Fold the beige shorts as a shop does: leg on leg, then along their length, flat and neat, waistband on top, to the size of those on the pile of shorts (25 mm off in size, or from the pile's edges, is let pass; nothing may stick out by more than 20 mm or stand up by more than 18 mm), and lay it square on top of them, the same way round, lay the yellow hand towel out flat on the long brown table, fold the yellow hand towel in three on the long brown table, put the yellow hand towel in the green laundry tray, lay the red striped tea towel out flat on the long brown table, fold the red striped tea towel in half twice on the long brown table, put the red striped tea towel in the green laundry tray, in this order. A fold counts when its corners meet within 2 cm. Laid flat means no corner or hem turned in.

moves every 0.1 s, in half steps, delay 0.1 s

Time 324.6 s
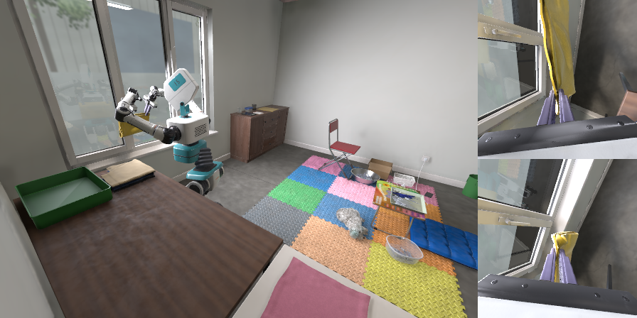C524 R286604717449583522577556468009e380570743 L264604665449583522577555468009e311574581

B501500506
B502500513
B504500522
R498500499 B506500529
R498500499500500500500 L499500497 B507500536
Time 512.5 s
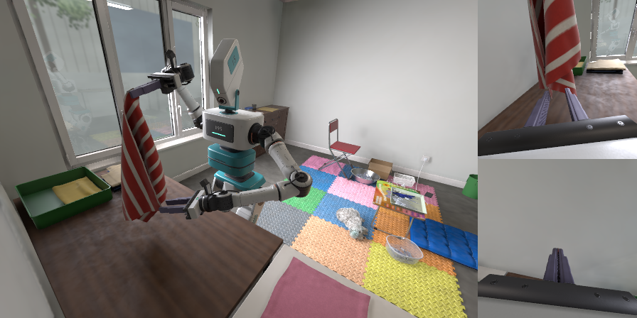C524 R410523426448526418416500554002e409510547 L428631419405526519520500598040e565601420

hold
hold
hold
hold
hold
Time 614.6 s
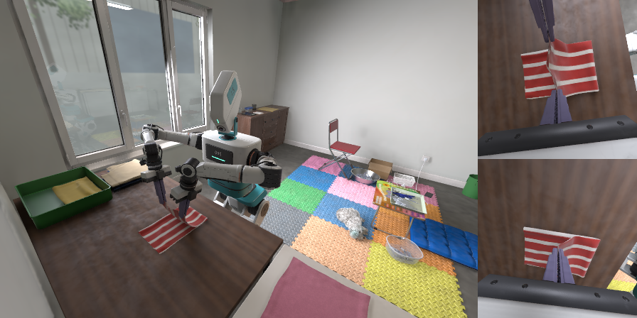C524 R413654452516597481561505579002e373590535 L442654429477597511561506579003e533589412

R489516485503500497500 L487514484504500495500
R490514487503500497500 L489514485504500495500
R488516487504500495500 L489516485505500498500
R489516485506500496500 L489516483505498498500
R489514485505500498500 L488514482506498496500
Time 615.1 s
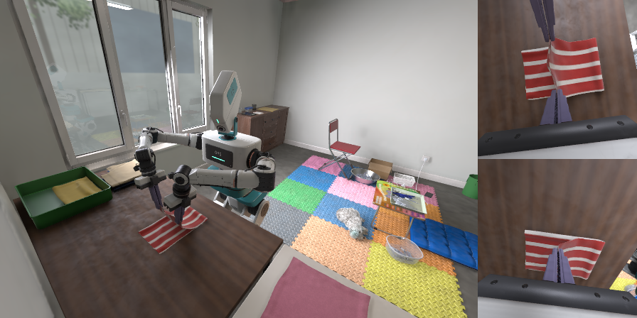C524 R410658448520597486561499579002e374593530 L439658425481597516561499579003e527592412

R489514485505500498500 L487514484506500496500
R489516485504500495500 L486516486504500495500
R489516485504500495500 L487516484504500495500
R488516487506500496500 L487516484503500497500
R487516484505500498500 L487516484505500498500
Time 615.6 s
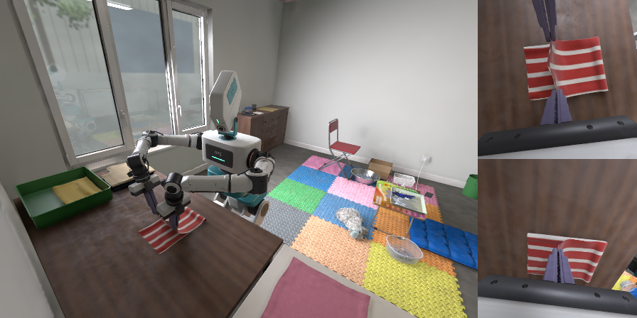C524 R407662444524597491561493579002e376596525 L435662420486597521561492579003e521596413

R489516485505500498500 L488516482506500496500
R488518487506500496500 L487518484504500495500
R488516487504500495500 L487516484503500497500
R489516485503500497500 L489516485505500498500
R489514485505500498500 L489516485506500496500
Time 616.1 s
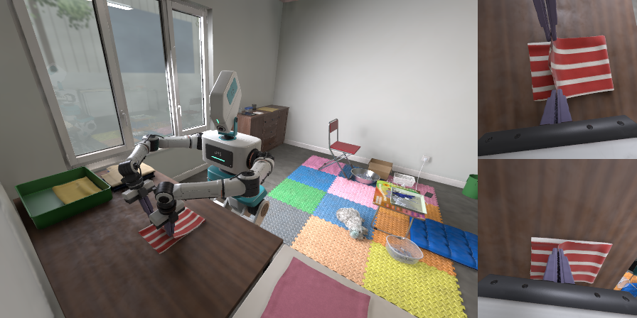C524 R403667440528596496560486579002e379600518 L432667416489596525561486578003e514599414

R486514486505500498500 L487514484504500495500
R488516487503500497500 L487514484503500497500
R489516485503500497500 L489516485503500497500
R489514485505500498500 L489516485503500497500
R490514487505500498500 L489514485503500497500
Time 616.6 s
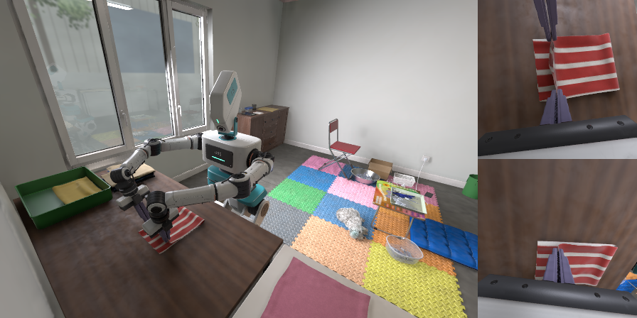C524 R400671436531595500560481578002e384604512 L429671412492595530560480577003e505604417

R491512490 L490512487
R492512488 L490510487501500498500
R492510488501500498500 L492510488
R494508493 L494508493
hold
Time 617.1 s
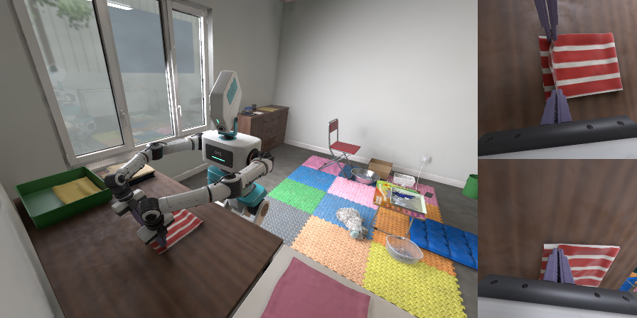C524 R397674433533594502559478578002e389607506 L426674409494595532560478577003e497607421

hold
hold
hold
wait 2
R499502497 L497502497
R498504495 L496504494
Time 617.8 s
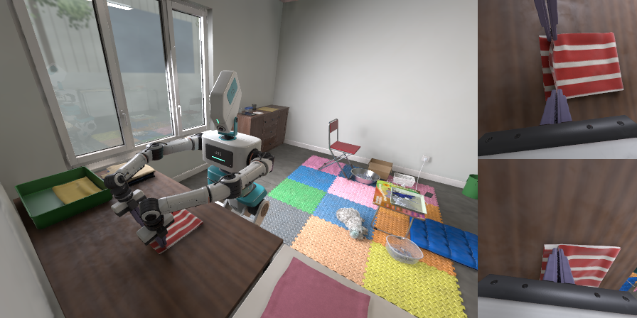C524 R397674433532595502559478578002e389607505 L426674408494595531560478577003e497607422

L497504497
hold
hold
R498500499
hold
hold
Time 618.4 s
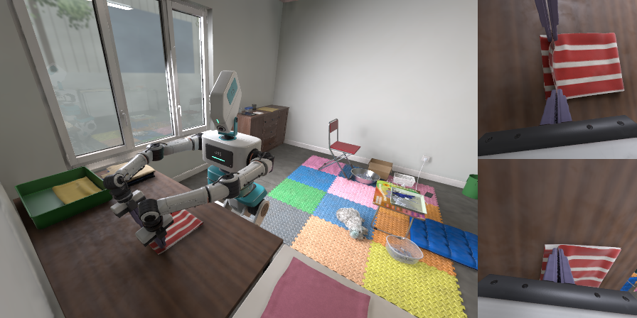C524 R397675432532595502559478578002e390608504 L425675408494595531560478577003e495608423

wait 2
R498500499499500502510 L499500497499500502507
R497498497496500505515 L496498494497500503515
R496498494494500504500 L496498494494500504500
R496498494494500504524 L496498494494500504514
R496498494494500504500 L496498494494500504500
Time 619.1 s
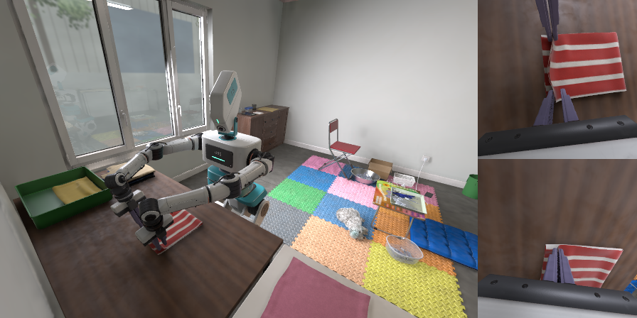C524 R396675431530595500560481578011e389607506 L425675407492595529560481578018e497607422

R495498496494500504509 L495498496493500506509
R495498496494500504500 L495498496494500504500
R496498494494500504509 L496498494494500504509
R496500494494502504500 L496498494494500504500
R498498495494500504504 L496496494496500505503
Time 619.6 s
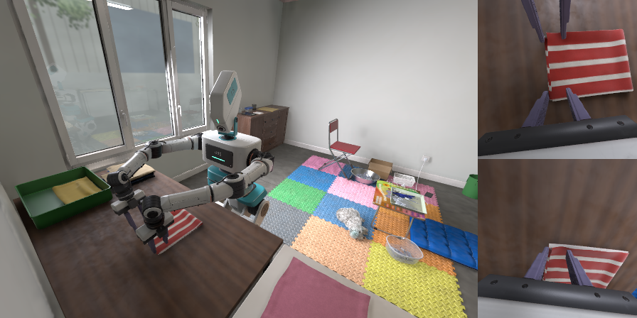C524 R395674430526596494560489579045e386606508 L424674405488596524561488578045e500606420

R497488497494500504500 L497488497496500505500
R496478499494500504503 L499480497494500504504
R498472499494500504500 L498474499494500504500
R500472500494500504504 L500472500494500504504
R502462507494500504500 L509462504493500506500
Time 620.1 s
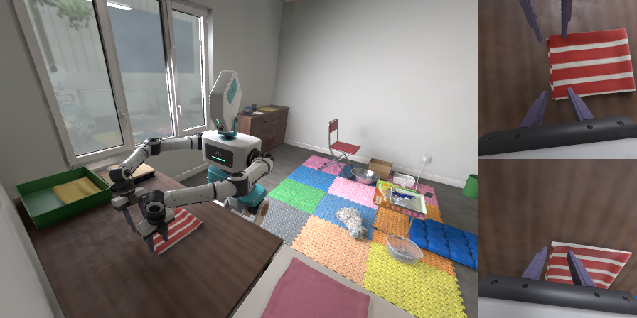C524 R394670429522597489561496579052e384603512 L423670405484597519561495579052e504603418

R502448516494500504504 L520448510493500506504
R502442522494500504500e484460535 L525442512494500504500e545458489
R500448522494500504500 L522448511494500504500
R501470513497500503500 L512468507
hold
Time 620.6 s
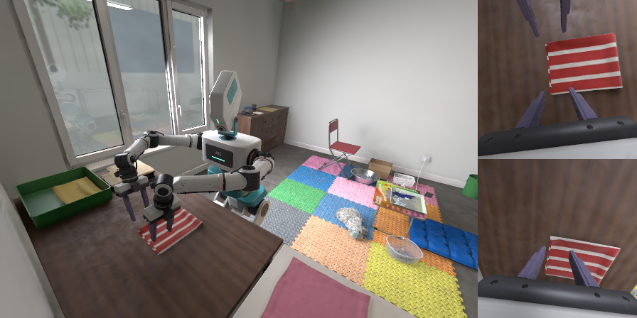C524 R395657433517597482561503579060e379594520 L427657407479597512561503579060e515594415

R501500498
hold
R499500504 L500502506500500500513
R484500526499500504500 L497512525497500497500
R467496547498500506500 L495520545495500492527
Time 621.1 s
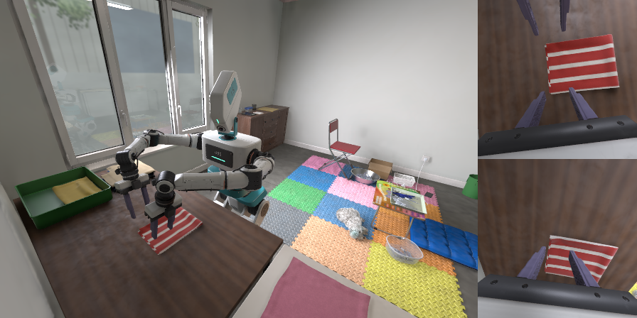C524 R395656434517597482561504579060e379593521 L428656407479597512561503579060e516593415

R459494557495500507500 L492524559494502489500
R461496558495500507500 L492526559494502489540
R461496556497500507500 L493526557494502489500
R461496556499500508500 L492526559494502489516
R461496558498500506500 L492526559494502487500
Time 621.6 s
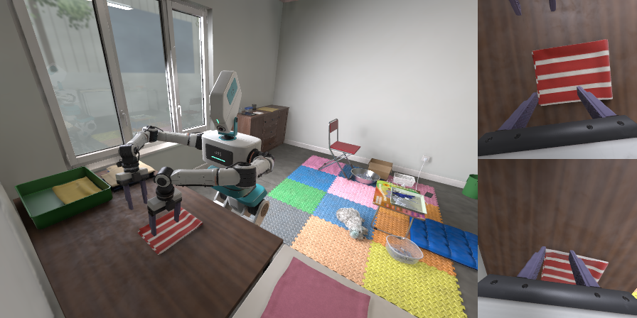C524 R385655448510597478561511579060e372593538 L426662422488599506562502578100e509592417

R461496558498500506500 L495526558494500487513
R461496556497500507500 L493526557494500489500
R465496553497500507500 L494524554495502492500
R477498543498502506500e496498548 L495520535498502495500
R489500528498502506500 L498516512
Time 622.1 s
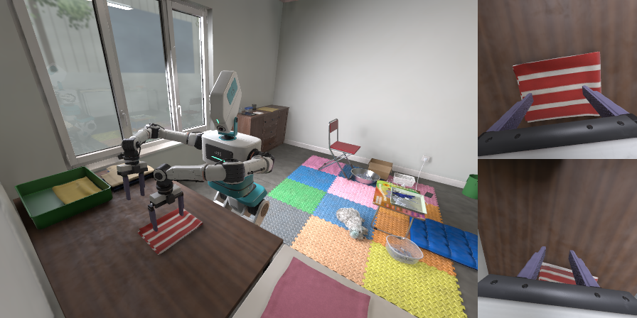C524 R374654464504597475560518578060e368594555 L424670438499600500563500577127e498591424

R497500520498500506500 L500514500500500500500
R496500522498500506500 L501512498
R494500521498500506500 L500512500
R494500521499500504500 L500512500
R496500522499500504500 L500512500
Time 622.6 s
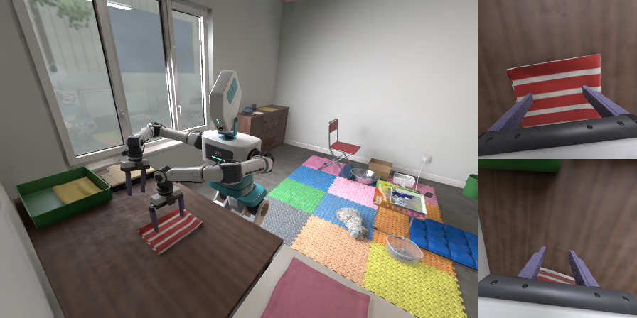C524 R372653471498596472559523577060e368594564 L424673439500600500564500577127e497593424

R497500520498500506500 L500512500
R498500512 L500508500
hold
hold
L500504500
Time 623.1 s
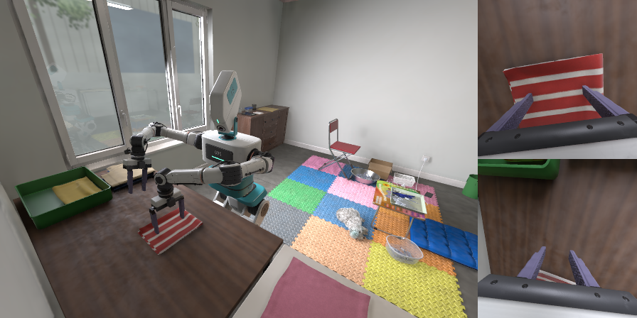C524 R371653475495596471558526577060e368595569 L424676439500600500564500577127e496594424

L500508500
L500510500
L500508500
hold
hold
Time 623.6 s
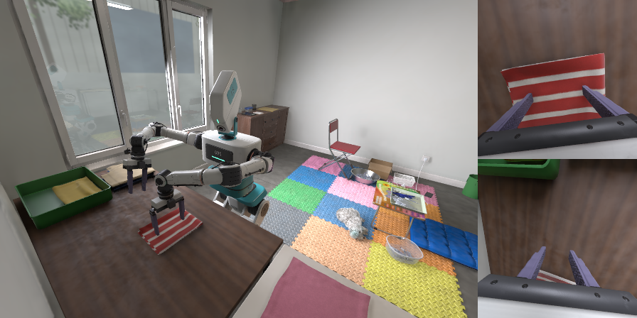C524 R371653475495596471558526577060e368595569 L424678439500600500564500577127e496595424

L500500500
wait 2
L502500501500498500500
L503502503500494500500
L504502506500490500500
L507500509500488500500
L510500513500486500500
L509500514500482500500
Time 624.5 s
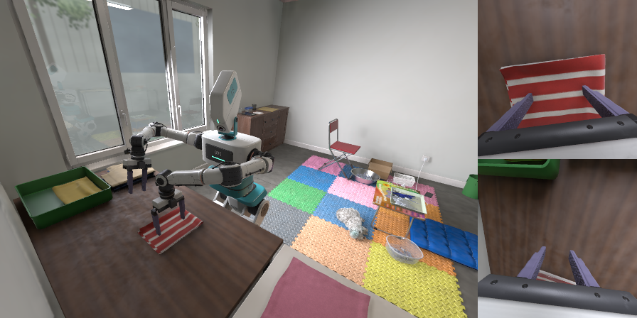C524 R371654475495596471558526577060e368595569 L425678440500600500558500581127e497595423

L511500517500480500500
L511500517500480500500e504486501
L513500516500478500500
L513500516500478500500
L511502515502480501500
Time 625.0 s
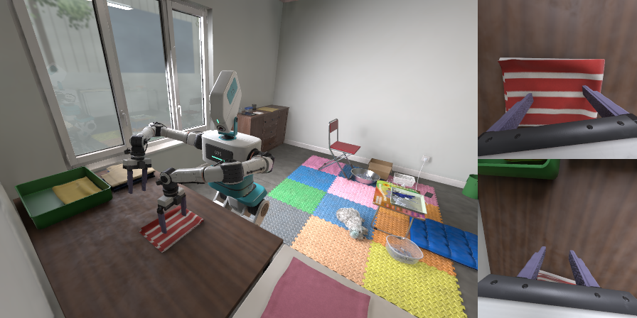C524 R371653475495596471558526577060e368595569 L428678445500600499542501591127e498592423

L511500515502480501500
L513500516501478498500
L513500516501478498500
L513500516500480500500
L513500516500480500500
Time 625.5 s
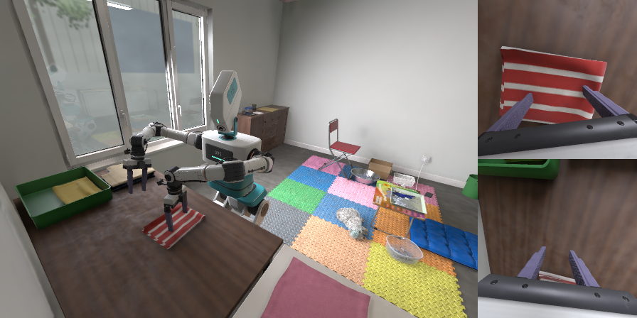C524 R371654475495596471558526577060e368595569 L432678449500600500522500598127e499590423

L511500515500480500500
L510502513500484500500
L509502510500488500500
L506500507500490500500
hold
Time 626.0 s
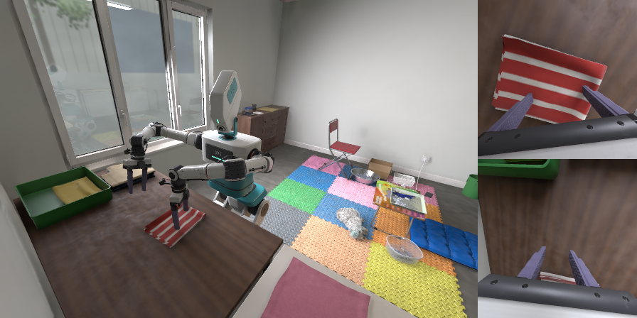C524 R371653475495596471558526577060e368595569 L435678453500600500506500600127e500588423

hold
hold
L496500499
L491500495
L490500492
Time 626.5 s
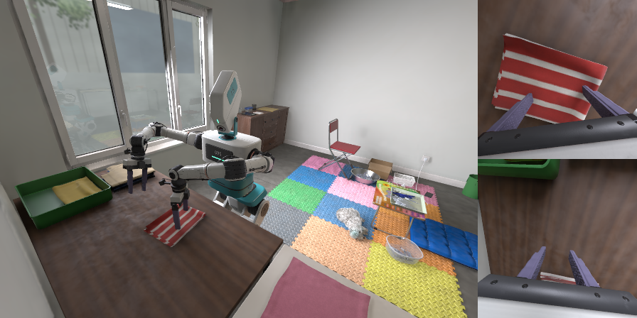C524 R371653475495596471558526577060e368595569 L434678453500600500504500600127e500588423

L491500490
L491500490
L490502492
L490502492
L490500492
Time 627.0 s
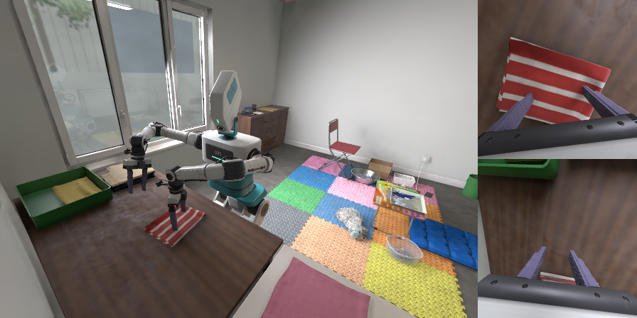C524 R371653475495596471558526577060e368595569 L432678450500600500504500600127e499589423

hold
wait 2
L501502498
L501504498
L500504500
L500506500
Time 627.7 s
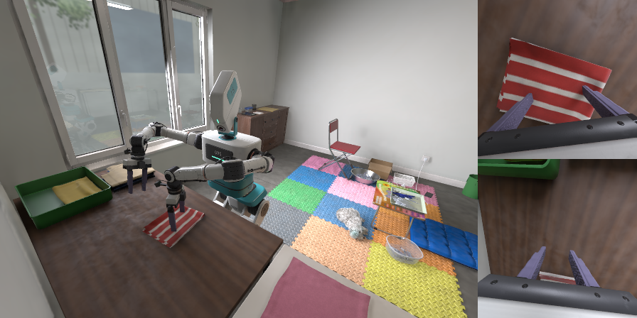C524 R371653475495596471558526577060e368595569 L431678449500600500504500600127e499590424

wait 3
L500504500500496500500
L500504500500494500500
L501506503500492500500
L503504503500488500500
L504504506501482498500
